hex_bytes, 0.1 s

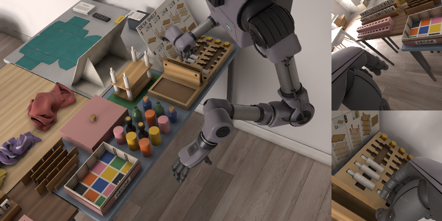R -22 1217 1438, -7 99 -9, 54 11 84, 17, tips 15 31 124, 22 63 125, 5 62 125, -11 40 66, -27 37 59. L -7 1055 671, 8 100 -5, 97 -7 23, 96, tips 15 12 123, 26 -105 124, 5 -106 125, -16 -106 122, -40 -102 103. Base. Camera 1377, -7 75 66, 100 9 0

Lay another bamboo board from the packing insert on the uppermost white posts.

7FE806828800800800D2F800800800800800800800800800800800800800800800800800800800800800000800800800800800800800800800800800800800800800800800800
